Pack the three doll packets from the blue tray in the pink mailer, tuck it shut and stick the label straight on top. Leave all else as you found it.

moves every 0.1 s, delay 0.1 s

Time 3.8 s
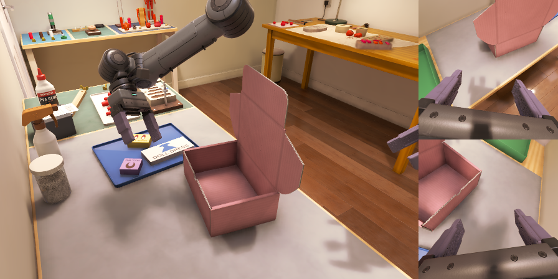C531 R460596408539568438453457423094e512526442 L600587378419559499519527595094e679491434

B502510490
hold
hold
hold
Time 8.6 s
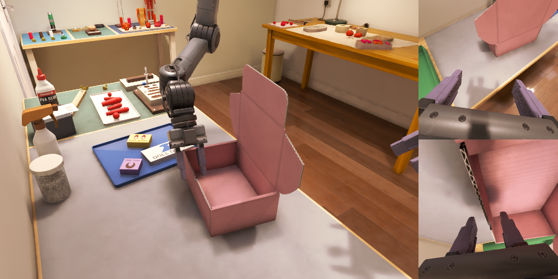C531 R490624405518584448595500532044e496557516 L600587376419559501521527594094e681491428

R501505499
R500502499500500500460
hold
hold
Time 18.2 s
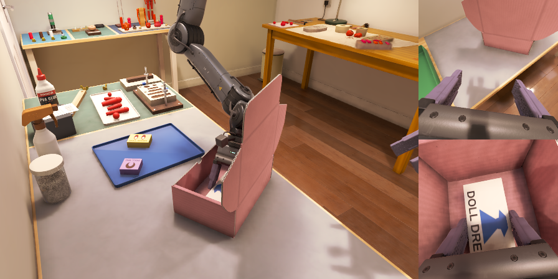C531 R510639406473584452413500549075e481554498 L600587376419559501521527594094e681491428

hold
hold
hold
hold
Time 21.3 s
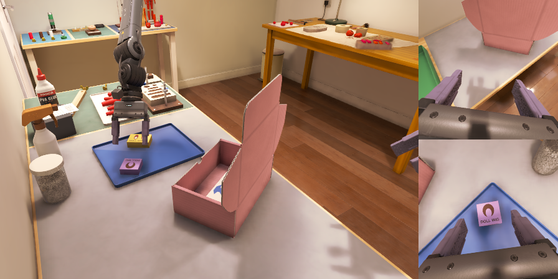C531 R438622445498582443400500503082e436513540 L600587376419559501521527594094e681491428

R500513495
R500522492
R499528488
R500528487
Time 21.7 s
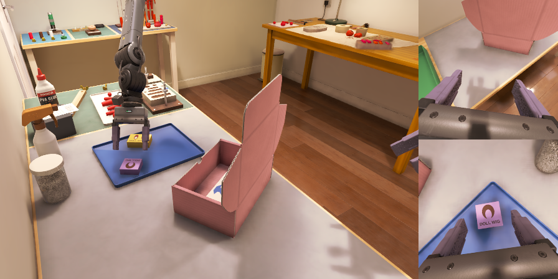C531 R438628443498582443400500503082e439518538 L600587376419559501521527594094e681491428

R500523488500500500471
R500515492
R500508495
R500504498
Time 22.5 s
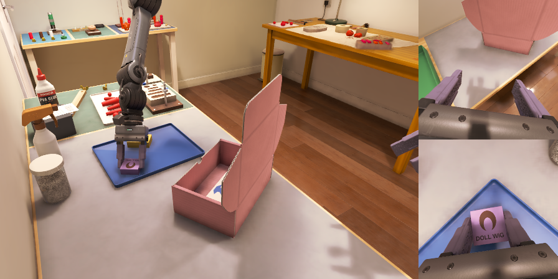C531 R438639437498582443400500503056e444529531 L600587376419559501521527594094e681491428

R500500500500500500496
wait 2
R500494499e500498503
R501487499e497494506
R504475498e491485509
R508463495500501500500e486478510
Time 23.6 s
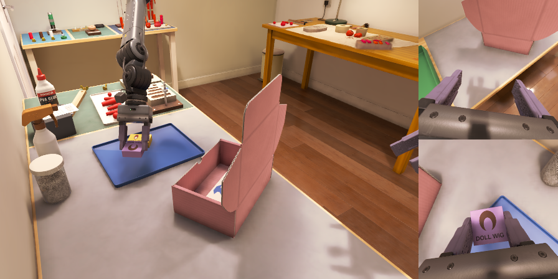C531 R445618433496582443400500507056e438519536 L600587376419559501521527594094e681491428

R549485471500511500500
R552493469500511500500
R553498467500511500500e537544476
R552500467500512500500
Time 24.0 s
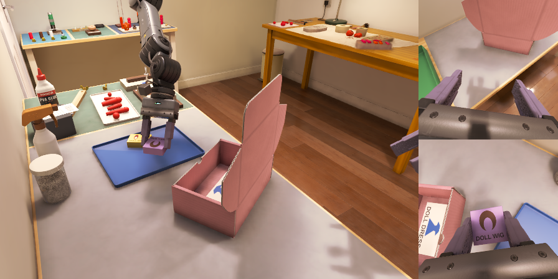C531 R465610421487582445403500523056e447531531 L600587376419559501521527594094e681491428

R552502469500512500500
R551505470500511500500
R548513471500510500500
R543522474500509500500e532516452
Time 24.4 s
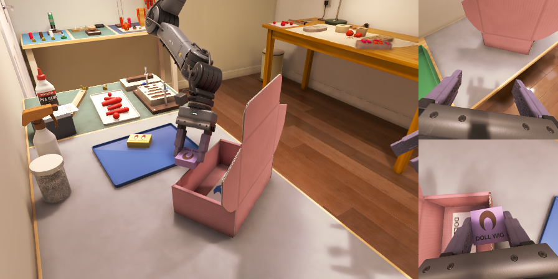C531 R489611407477583448408500540056e461546513 L600587376419559501521527594094e681491428

R533533481500506500500e534514466
R522541488500503500500e532511478
R511539494
R505531498
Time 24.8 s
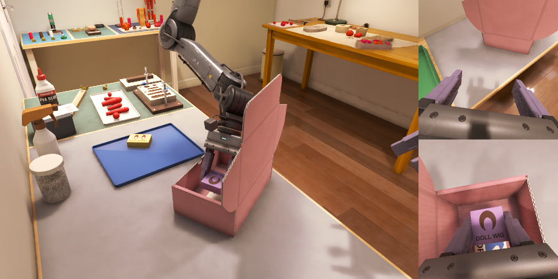C531 R504625398472583451413500549056e475552497 L600587376419559501521527594094e681491428

R502519500
R500509500500500500514
hold
hold
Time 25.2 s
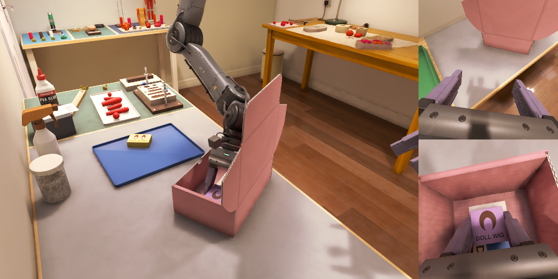C531 R505634397472583451413500549056e480553495 L600587376419559501521527594094e681491428

R500500501
hold
R500500500
hold
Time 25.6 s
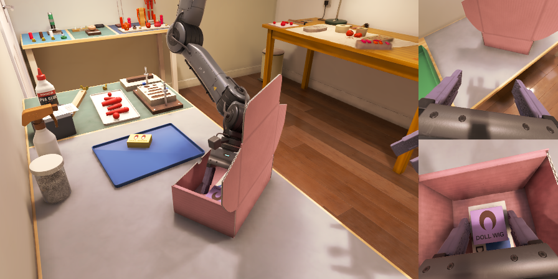C531 R505635397472583451413500549070e480553495 L600587376419559501521527594094e681491428

hold
R500492500
R499482501
R496469505
R492459510500499500524
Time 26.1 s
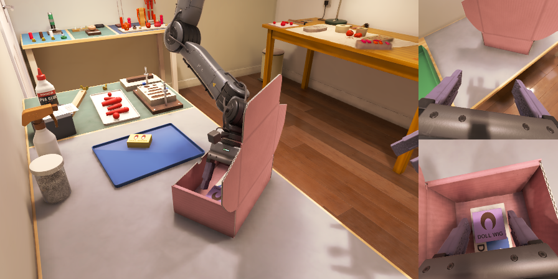C531 R505629398472583451413500549070e478553495 L600587375419559501521527594094e681491428

R483459520500497500500e468489524
R476464530500495500500e465486537
R469476540500493500500
R464487545500493500500
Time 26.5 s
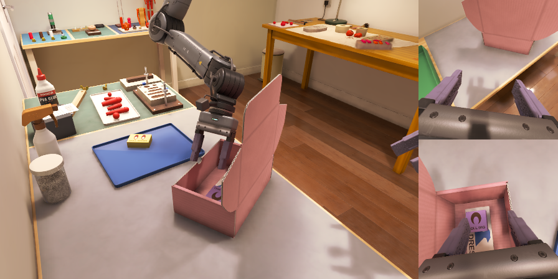C531 R497612408475582449410500544077e465548506 L600587376419559501521527594094e681491428

R461495549500492500500
R461500549500492500500
R461502549500492500500e465454539
R461504549500492500500
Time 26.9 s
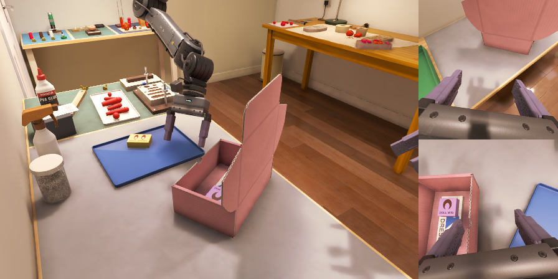C531 R479610429481583447406500533094e448534528 L600587376419559501521527594094e681491428

R461507549501492500500
R461509548501493500500
R462511548500493500500
R463513549500492500500
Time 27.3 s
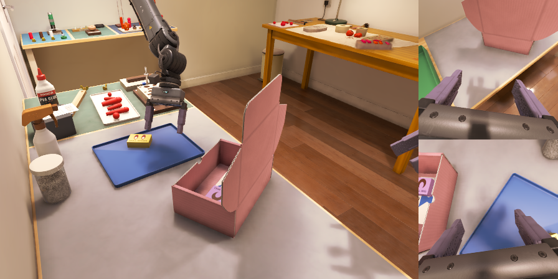C531 R462613451488583445402500521094e433510536 L600587375419559501521527594094e681491428

R462514549500492500500
R462514547500492500500
R466513544500493500500e493483492
R470511538500494501500e495490492
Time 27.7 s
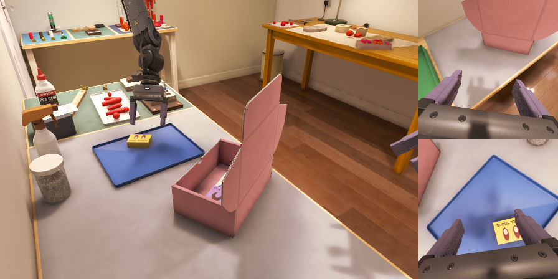C531 R447618470495583444401501510094e426494534 L600587376419559501521527594094e681491428

R478508528500496501500e497496494
R486505518501498500500
R494503508501499500500
R498501502
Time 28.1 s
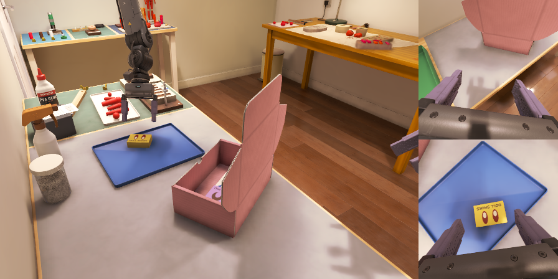C531 R437622483498583445400500503094e424491531 L600587376419559501521527594094e681491428

hold
hold
R500506497
R500513495
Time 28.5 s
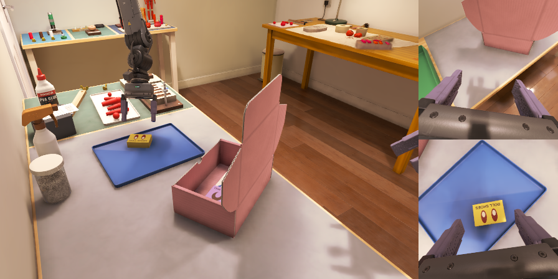C531 R437623483498583445400500503094e424491531 L600587376419559501521527594094e681491428

R501522492
R500528489
R500528488
R500524488500500500479
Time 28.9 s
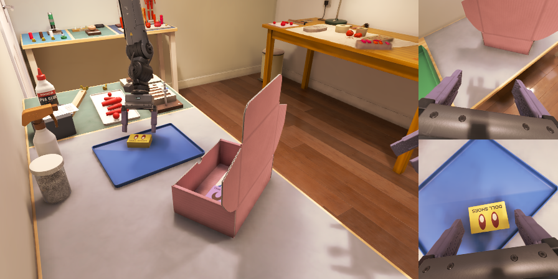C531 R437633479498583445400500503094e428500536 L600587376419559501521527594094e681491428

R500516491
R500508495
R500503498
hold
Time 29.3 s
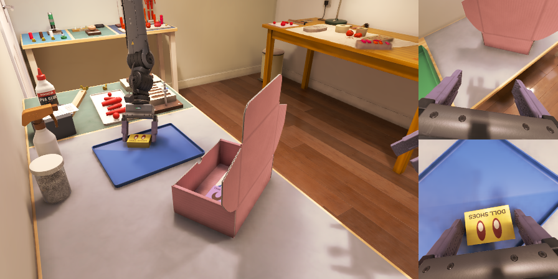C531 R437639476498583445400500503087e433509537 L600587376419559501521527594094e681491428

R500500500
hold
hold
R500500500500500500496
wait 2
R500494499
R501487498
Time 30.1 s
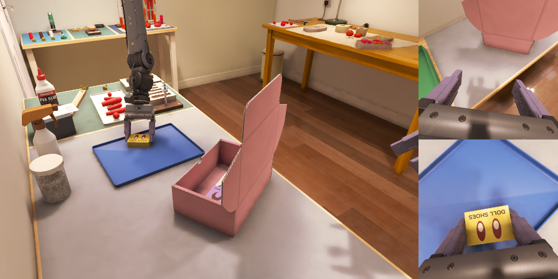C531 R437639476498583445400500503076e433509537 L600587376419559501521527594094e681491428

R504473496
R509461493
R516454486500502500500
R525454478499504500500
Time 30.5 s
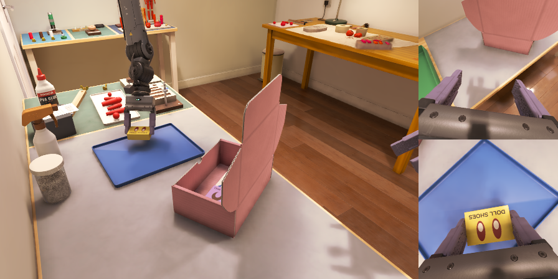C531 R439628474498583445400500503076e427498533 L600587376419559501521527594094e681491428

R534464470499506500500
R541475464500508500500
R546486460500510499500
R548494458500510499500
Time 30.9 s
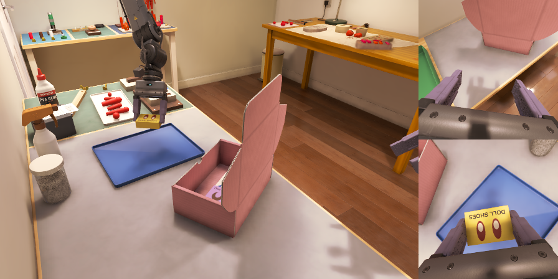C531 R450613464494583445401500511076e423491528 L600587376419559501521527594094e681491428

R550498458500509500500
R550499457500509500500
R549500458499510500500
R548501458499510500500
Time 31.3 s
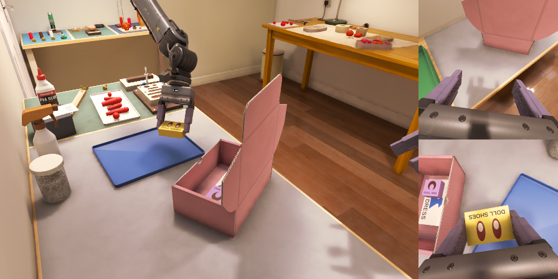C531 R475610443485583447404500527076e437518534 L600587376419559501521527594094e681491428

R549502458500510500500
R549503458500509500500
R546511461500508500500
R541521465500508500500
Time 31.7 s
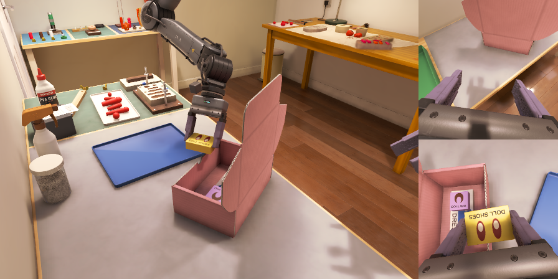C531 R497611424477583449409500541076e458544519 L600587376419559501521527594094e681491428

R532532473500506500500
R523540481500503500500
R512540490e531510496
R504533496
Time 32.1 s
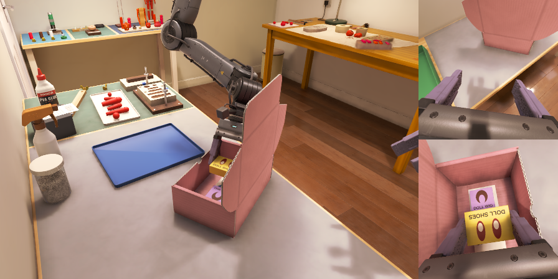C531 R512624412472583452413499549076e477553503 L600587375419559501521527594094e681491428

R500521501
R499510501500500500514
R499504501
hold
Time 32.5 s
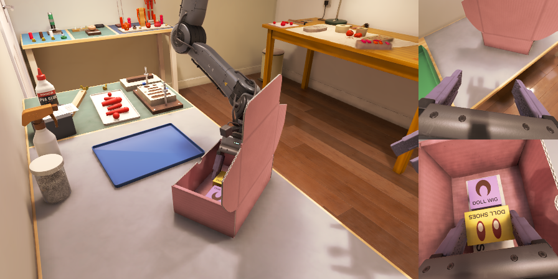C531 R513634411472583452413500549076e483555503 L600587376419559501521527594094e681491428

hold
hold
hold
hold
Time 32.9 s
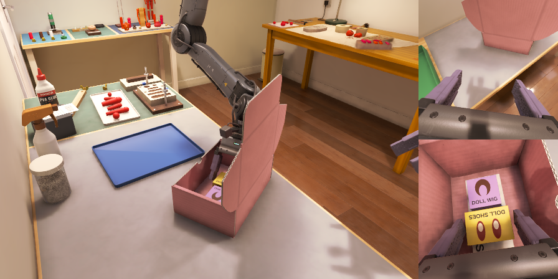C531 R513635411472583452413500549090e483555503 L600587376419559501521527594094e681491428

hold
R500494499 L498500505503497501460
R499485498 L495500511506493502460
R498473497 L490501519511488503460
R497464495500499499500 L486502527516484505500
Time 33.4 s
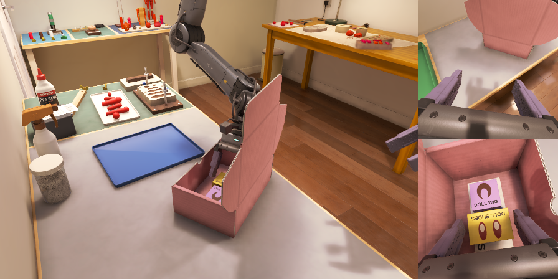C531 R512630410472583452413500549090e481555503 L599587379418557499513521597094e683492430

R496459492500496495500 L484502532520480506460
R497459490499493491460e491497525 L484501534521478507460
R498468489499490489460e507502536 L486501529517481506460
R499478489498488488460e524506537 L490501522513486504460
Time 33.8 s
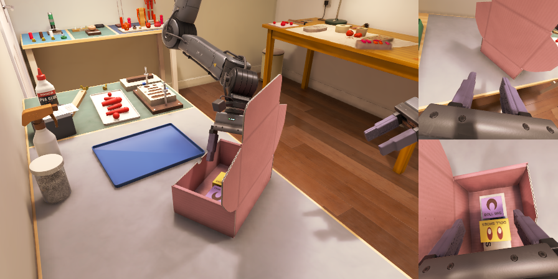C531 R511612406484585449410509542090e475553508 L591588393415551489483491598038e689496438

R497482489498488488500e538508530 L491501518512488504469
R496484491499488488460e551509516 L491501518512488504500
R495486491500489488463 L492501519511488503500
R494487490500490488500 L492501518511488503500
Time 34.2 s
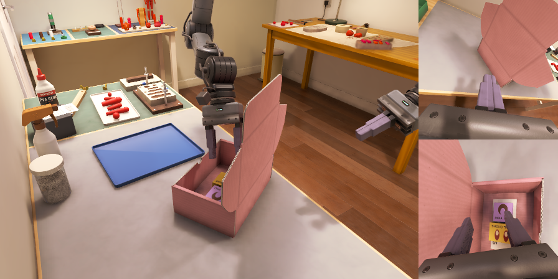C531 R510604402509585447407526525052e491556520 L587588401415549482465472589000e692499443

R494487489500489488500 L491502518511488504500
R495487490502490490500e513502457 L491501517511489504500
R494488490505495495500 L492501516510490503500
R491489489506498498500 L493501515509490502500
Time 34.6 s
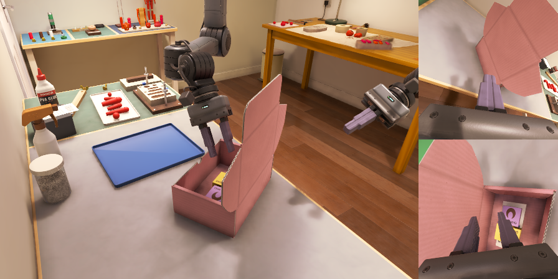C531 R507599397529582451410540514036e505558507 L584589409416548475452455576000e693502447

R491490488506499499500e489495462 L494501515509491503500
R491488486506499499500e460492468 L493501514509491503500
R490487486508501501500e429485472 L492501515509490503500
R488488487511503504500e417472467 L491502517510490503500
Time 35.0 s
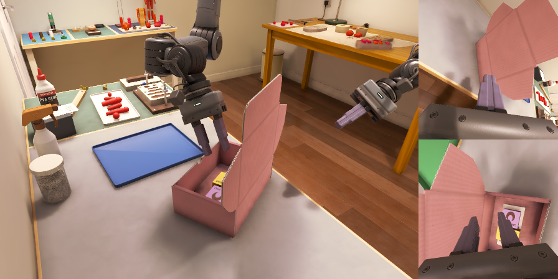C531 R504593391531586459410541516036e496556491 L581589416418549470444444561000e693505449

R488489487512505505500e419458459 L492502517510490503500
R487489486513506506500e430446453 L493502516510489503500
R485490488514506506500e448439449 L492502518511489503500
R488490486514506506500e467437447 L492502518511488503500
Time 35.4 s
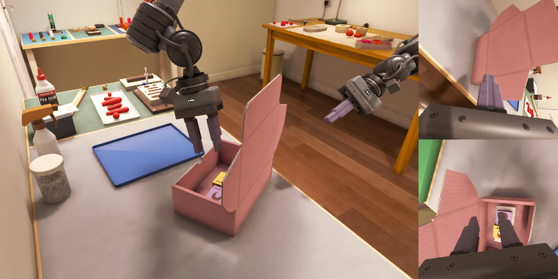C531 R499588385521594474409528530036e463539473 L577590423421550464439433541000e693509452

R491489484513506506500e485438447 L492502518511488504500
R492488484513506507500e500439449 L492502519512488504500
R497487480513506507500e518443448 L491502522513486504500
R509487473513506506500e541448446 L488503529517482505500
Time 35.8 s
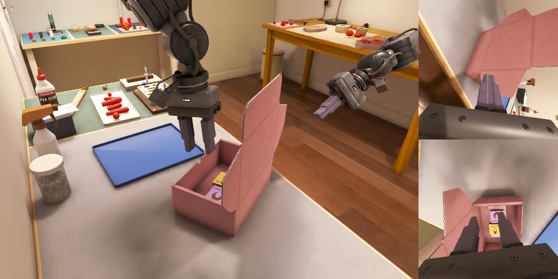C531 R495584378510599492410512543036e455512450 L573591432425553459437424516000e691515454

R520488471511505506500e558455450 L486504534520480506500
R528491473506503504500e558468465 L487504532519480505500
R528495478e549481477 L489503528516483504500
R521499485e535489488 L492502521512488503500
